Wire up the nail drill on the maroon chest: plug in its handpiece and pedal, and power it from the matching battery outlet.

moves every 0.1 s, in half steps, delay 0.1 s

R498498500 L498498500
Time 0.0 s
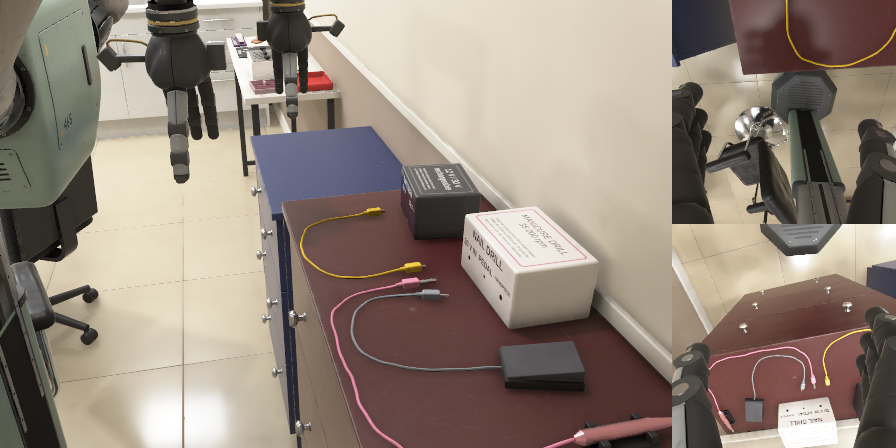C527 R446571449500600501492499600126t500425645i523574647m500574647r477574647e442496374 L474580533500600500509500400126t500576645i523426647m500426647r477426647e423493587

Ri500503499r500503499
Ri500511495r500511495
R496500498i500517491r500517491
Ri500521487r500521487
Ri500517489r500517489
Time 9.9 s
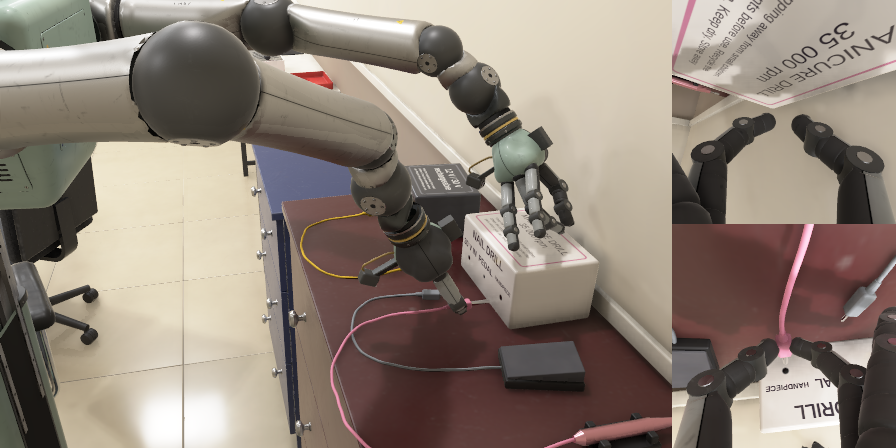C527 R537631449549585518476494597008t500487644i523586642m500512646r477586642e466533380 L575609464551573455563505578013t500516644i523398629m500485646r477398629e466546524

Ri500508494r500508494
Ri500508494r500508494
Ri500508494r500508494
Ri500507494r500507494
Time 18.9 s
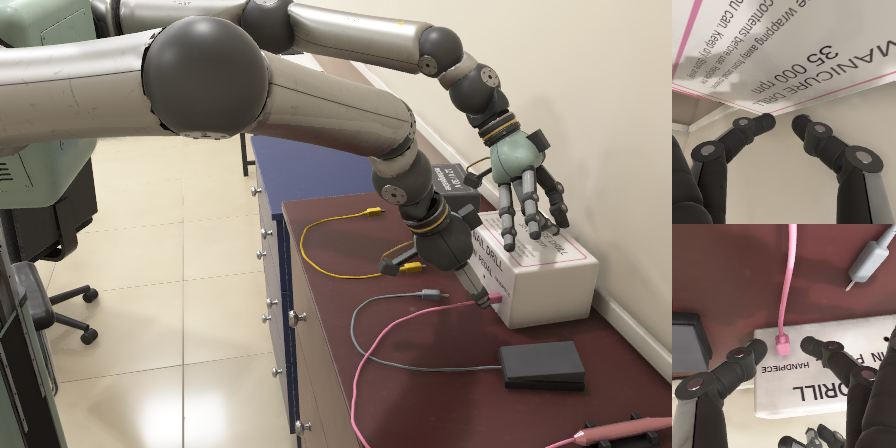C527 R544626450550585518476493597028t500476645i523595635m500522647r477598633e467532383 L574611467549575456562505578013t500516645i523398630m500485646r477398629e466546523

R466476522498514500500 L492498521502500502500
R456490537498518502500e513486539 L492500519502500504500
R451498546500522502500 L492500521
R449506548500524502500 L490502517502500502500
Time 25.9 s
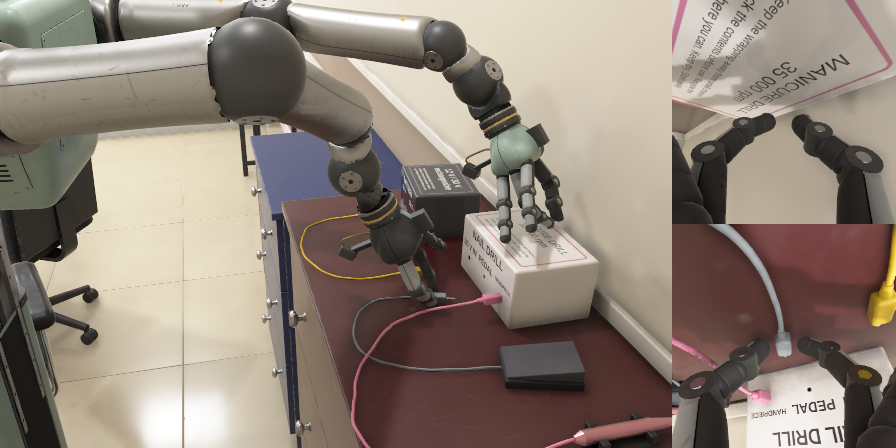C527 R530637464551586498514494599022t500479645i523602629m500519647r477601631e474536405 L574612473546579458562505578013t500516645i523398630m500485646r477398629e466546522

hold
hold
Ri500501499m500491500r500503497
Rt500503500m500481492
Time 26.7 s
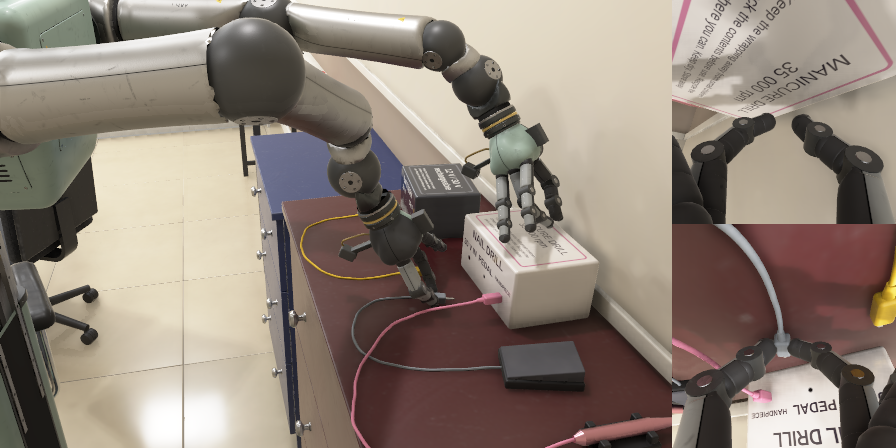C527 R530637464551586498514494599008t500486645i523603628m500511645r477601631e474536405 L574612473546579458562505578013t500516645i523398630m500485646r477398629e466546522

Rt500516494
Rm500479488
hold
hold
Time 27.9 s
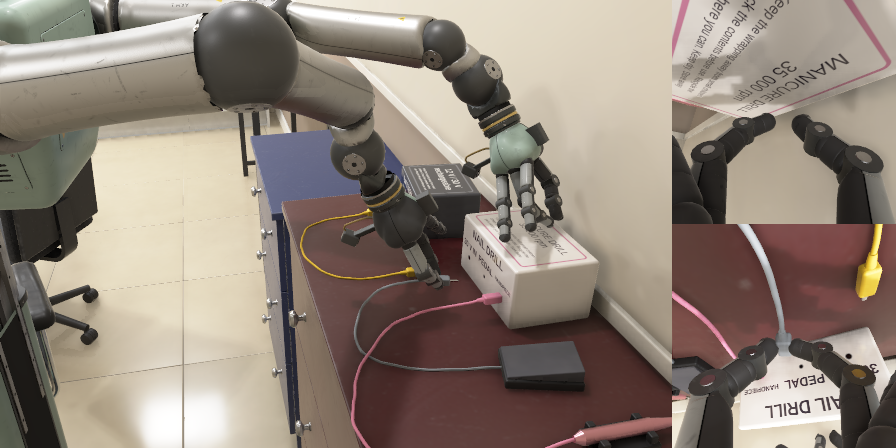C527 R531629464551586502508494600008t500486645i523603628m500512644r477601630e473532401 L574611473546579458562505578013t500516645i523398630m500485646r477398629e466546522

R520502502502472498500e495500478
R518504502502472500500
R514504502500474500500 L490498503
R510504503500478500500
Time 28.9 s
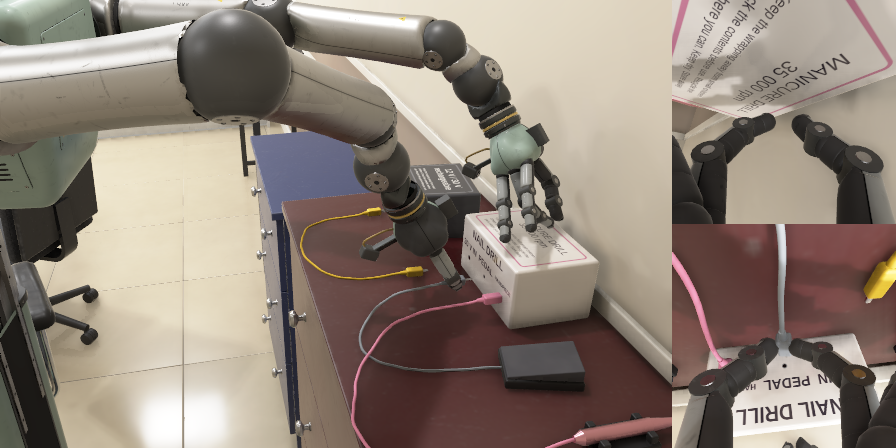C527 R538630464548586517477493597008t500486645i523603628m500512644r477601630e471532394 L574611473546579458562505578013t500516645i523398630m500485646r477398629e466546522

R508496501500502496500 L490508503
R510496501 L491508505
R508494503502502498500 L491506505
R508494503 L493506505
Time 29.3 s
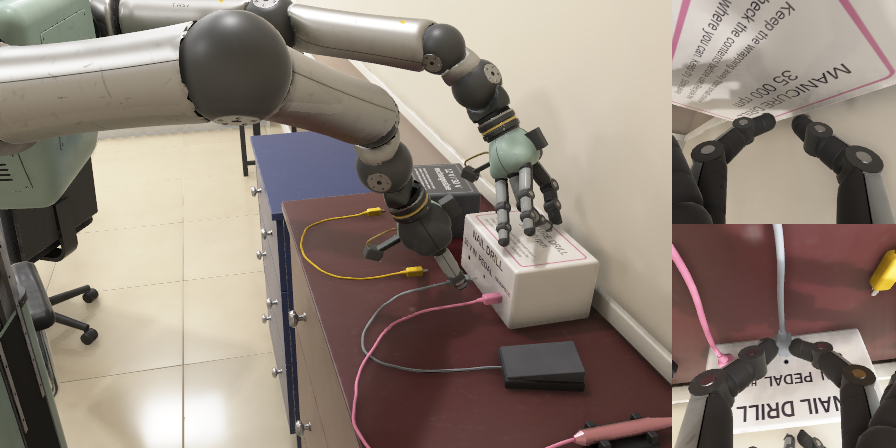C527 R540630464550585517478494597008t500486645i523603628m500512644r477601630e471533394 L574613473546579458562505578013t500516645i523398630m500485646r477398629e466546523

R508496503 L492508503
R508498503 L492510501
R508498503 L490514503
R508498503 L490520503
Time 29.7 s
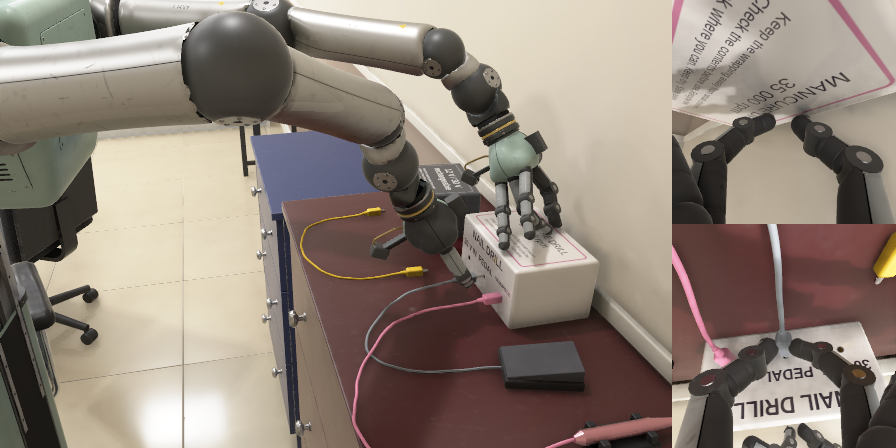C527 R542629465551585517478493597008t500486645i523603628m500512644r477602630e471533395 L574615473546578459562505578013t500515644i523398630m500485646r477398629e466548523

R511500505 L490526501t500502501
R515500506 L486528500
R521500506 L484530500t500504502
R523500507
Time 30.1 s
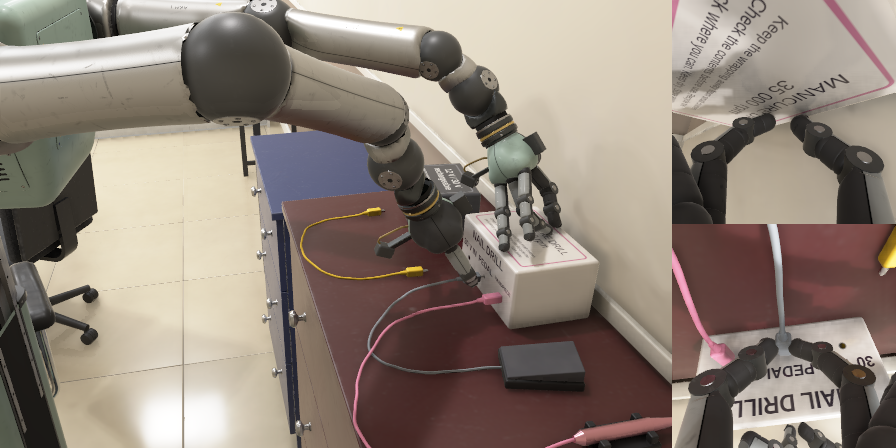C527 R544629465551585517479493597008t500486645i523603628m500512644r477602630e472534397 L574615473548577459562503578012t500515644i523398630m500485646r477398629e466548523

R525500507500500498500 L484530500t500503502
R525500507 L484530500t500503502
R521500506 L484532502
R521498506 L484532502499500508500
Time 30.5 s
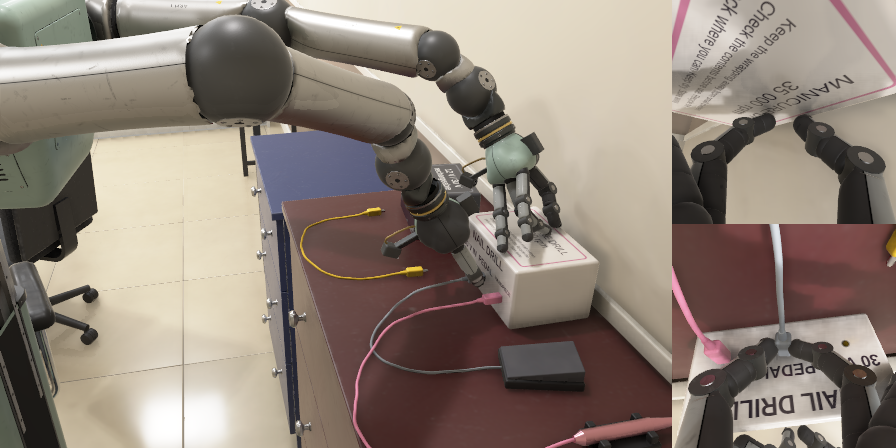C527 R546630466550585517478493597008t500486645i523603628m500511643r477602630e472535399 L574615473548577459563503578015t500518645i523398630m500485646r477398629e466548524

L486532504
Lt500499500
hold
R517496504 Lt500498500
R508496503 L488530503t500498500
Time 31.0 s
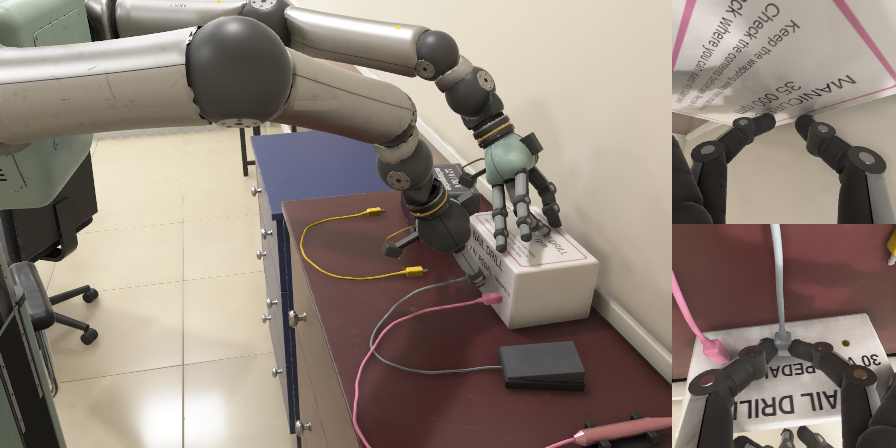C527 R546630466550585517478493597008t500486645i523603628m500511643r477602630e473535399 L573615472548577458563503578016t500519645i523398630m500485646r477398629e466548525

R502498502 L490526503t500498500
R498498500 L490524501t500498500
R494498501e498490500 L488520499t500499501
Re500496504 L486510500
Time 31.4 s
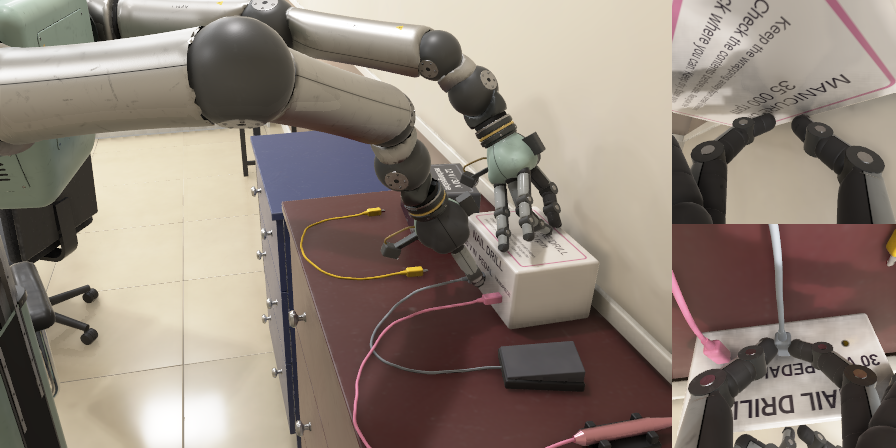C527 R546630466551584517478493597008t500486646i523603628m500511643r477602630e472535398 L574615473548578459562503578013t500516644i523398630m500485646r477398629e466548524

L486500500
R498498502 L486488500
L488478501
R498498502 L491478505
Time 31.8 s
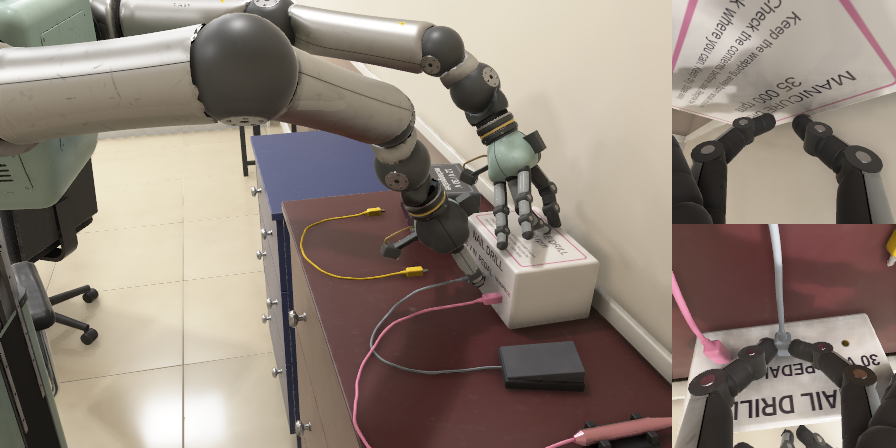C527 R546630466551584517478493597008t500486646i523603628m500511643r477602630e472534398 L574613472546579458562505578014t500516646i523398630m500485646r477398629e466547524

L490490503t500500499
hold
hold
hold
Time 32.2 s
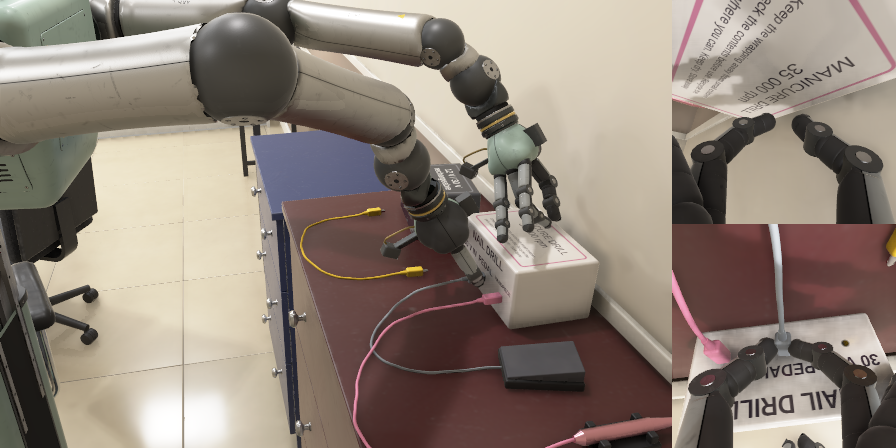C527 R546630466551584517478493597008t500485646i523603628m500511643r477602630e472534398 L573611472546579458562505578013t500516645i523398630m500485646r477398629e466545525

hold
Rt500508497m500489496r500501499 L491498507
Rt500501500m500499500r500501500 L491496511
Rt500499500m500501500 L492496517502500502500
R498496502 L490496519
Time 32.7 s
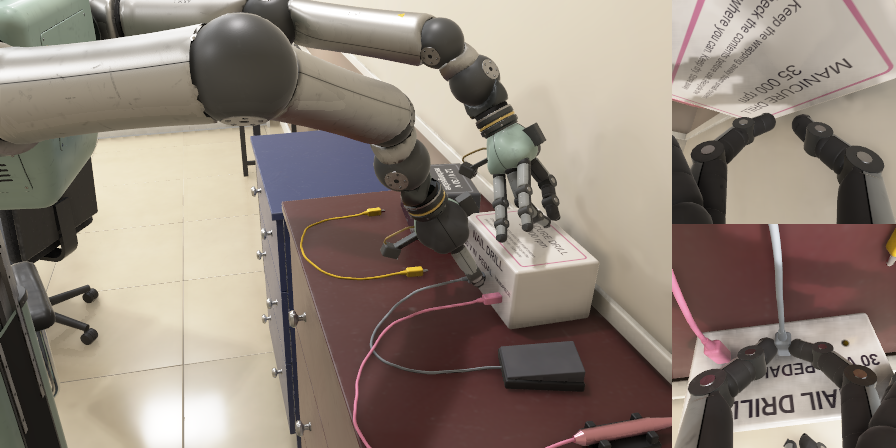C527 R546629466551584517478493597009t500485646i523603628m500511643r477602630e472534398 L573611473546579458562505578013t500516645i523398630m500485646r477398629e466545526

R496488500t500499500r500499501 L490494519502500502500
R492478501m500501500r500498502 L490494521502500504500
R488466499t500495499m500505500 L488496522
R484458500t500492499m500508502r500501499 L486496522500500502500
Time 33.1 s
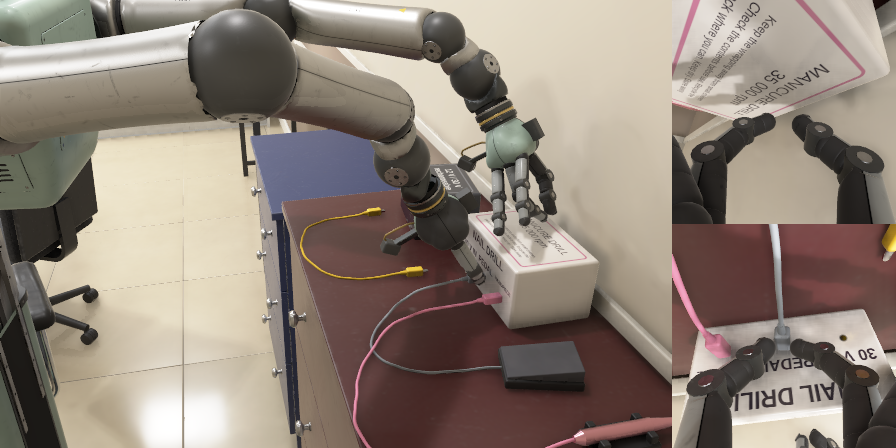C527 R546627466551584517478493597012t500483646i523603628m500513643r477601630e472533397 L573611477544580460562505578013t500516645i523398630m500485646r477398629e466543527

R473464509500502500500t500493499i500500501m500508502 L487498526502500504500
R460476523m500505502e500482514 L489500524
R446490535498504502500m500502502 L488502522502498502500
R435502544i500499501m500501501 L489502524502498504500
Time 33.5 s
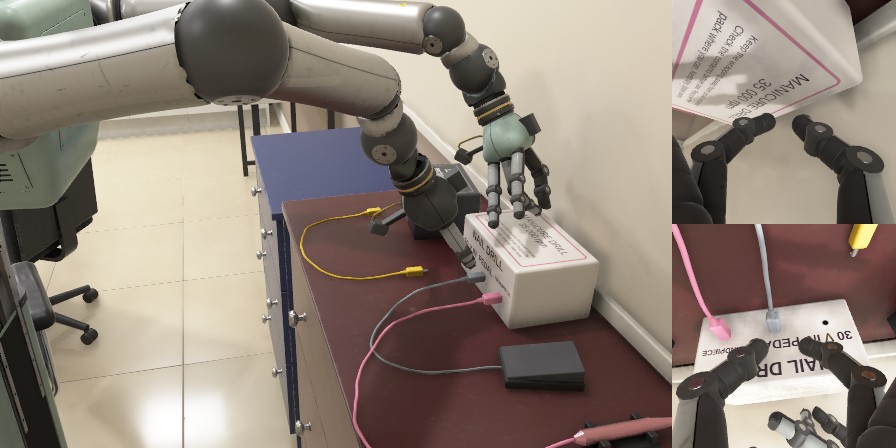C527 R540620468551584517479493598026t500477645i523604628m500521645r477602630e470528396 L572610481542582461562505578013t500516645i523398630m500485646r477398629e466542529

R428510553498504502500 L490502521
R430516551 L490502517502500502500
R441514543500504500500t500501500 L490502513
R457512531e506502536 L491500511
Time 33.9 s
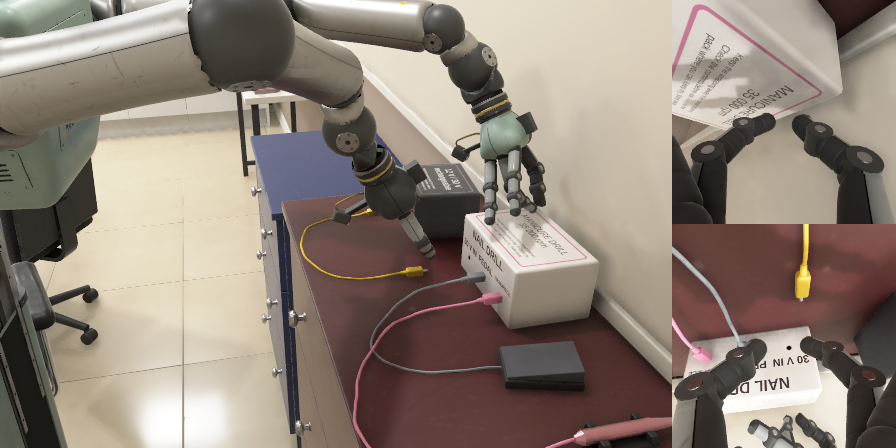C527 R526622478550585515482494598028t500476645i523603629m500522646r477602629e472527403 L571611485541583462562505578013t500516645i523398630m500485646r477398629e466542531

R476506517e503498524 L493500507500500502500
R493500505498500502500e501500510
R498500498e502506502
R498500498500500500500
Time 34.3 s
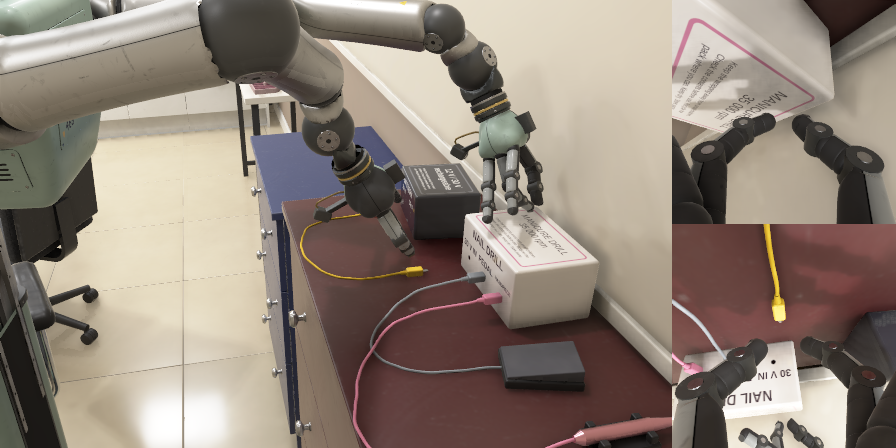C527 R520624482550585514483494598027t500477645i523603629m500522646r477602629e473527408 L571611487540584463562506578013t500516645i523398630m500485646r477398629e466542531

hold
hold
hold
hold
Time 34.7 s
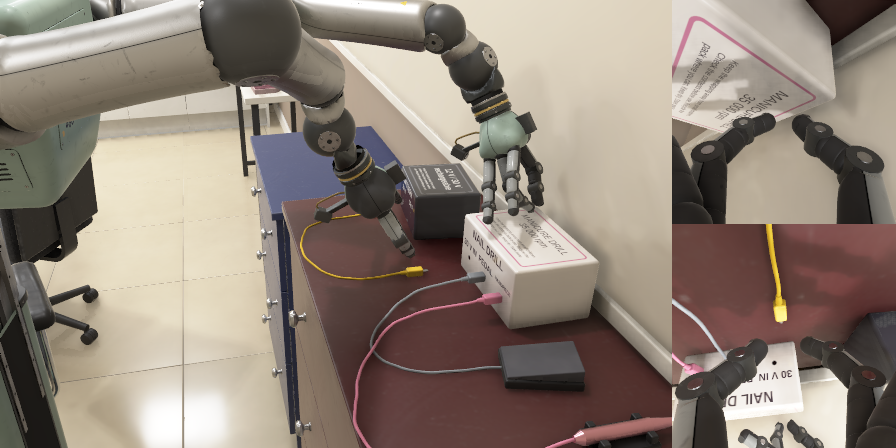C527 R521624482550586514483494598027t500477645i523603629m500522646r477602629e473528408 L571612486540584463562506578013t500516645i523398630m500485646r477398629e466542531

R502510500t500501500
R506524501t500506498i500498502m500492498r500499501
R508536503500502500500t500502500i500499500m500499500r500501500
R508540503t500504499m500495499r500500501
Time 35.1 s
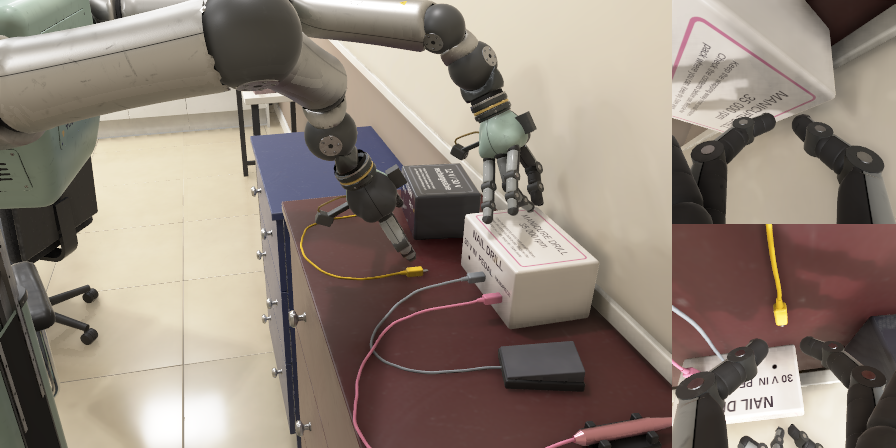C527 R521627482550586514483494598025t500478645i523603629m500521646r477602629e473529408 L571611486540584463562506578013t500516645i523398630m500485646r477398629e466542531

R504536502t500499500m500502501r500500499
R500526502i500504496m500501501
R498522500i500504496r500501499
R496518498i500504496
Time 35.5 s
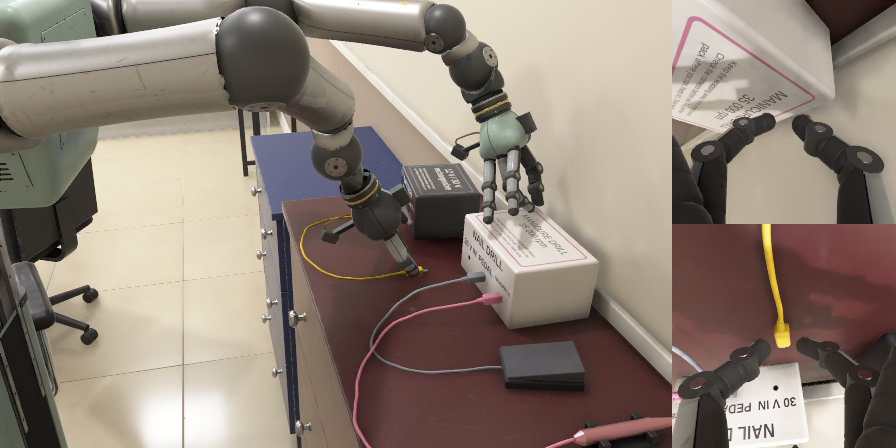C527 R523635483550586513484494599021t500479644i523598633m500519646r477601630e474535410 L571612486540584463562506578013t500516645i523398630m500485646r477398629e466542531

R496510500i500504496r500500501
R496504500500500502500t500500501i500504496r500500501e501502506
Ri500504496e501500506
hold
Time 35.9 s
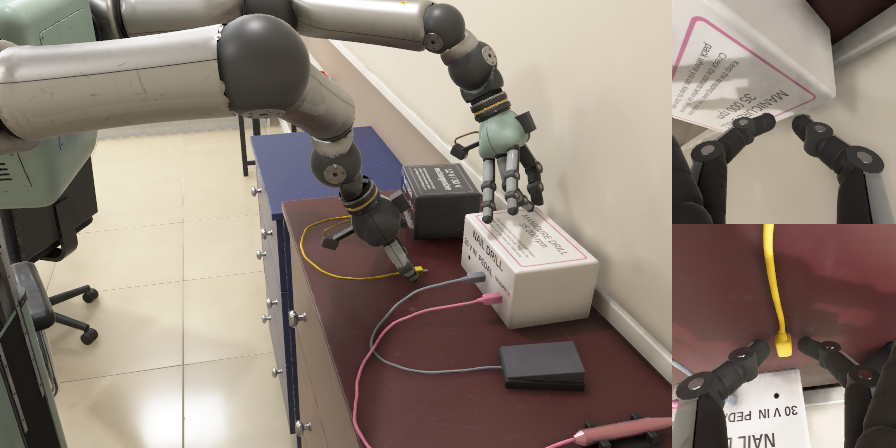C527 R523637482550586513484494599022t500479644i523599633m500519647r477603629e475536411 L571611486540584463562506578013t500516645i523398630m500485646r477398629e466542531

R496504502m500498500
Rt500503501m500495500
Rt500504500
Rm500495500
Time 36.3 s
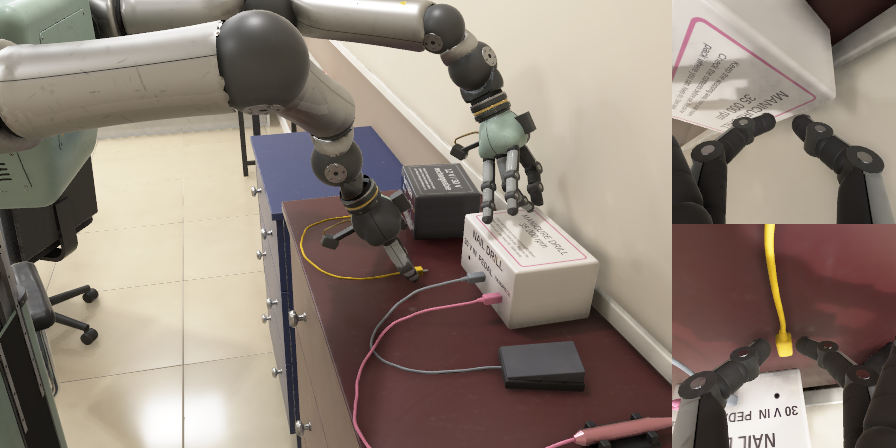C527 R523637482550586513485494599019t500480645i523598633m500517647r477601631e475536411 L571611486540584463562506578013t500516645i523398630m500485646r477398629e466542531

R498504502t500505500m500495500
Rt500505500m500495500
Rt500505500m500495500
Rt500506498i500504496m500491496
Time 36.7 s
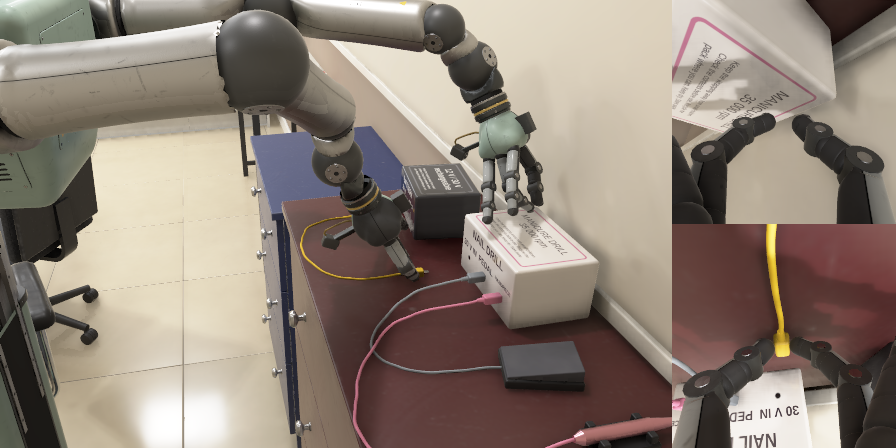C527 R523637482550586513485494599012t500483645i523598633m500512647r477601631e475536411 L571612486540584463562506578013t500516645i523398630m500485646r477398629e466542530

Rt500519491i500502499m500472484r500499501 L494498503
Rt500531482i500499501m500457468r500496503
Rt500534479i500495503m500455463r500493506
Ri500493505m500454463r500493505
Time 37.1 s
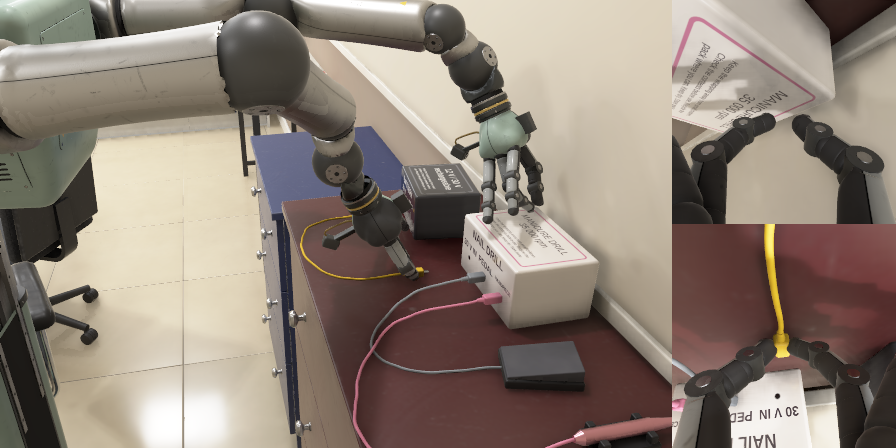C527 R523637482550586513485494599007t500485644i523598633m500510646r477598633e475536411 L571612486540584463562506578013t500516645i523398630m500485646r477398629e466542530

Ri500494505r500494505
Ri500493504r500493505
Ri500493504r500493504
Ri500494504r500496503
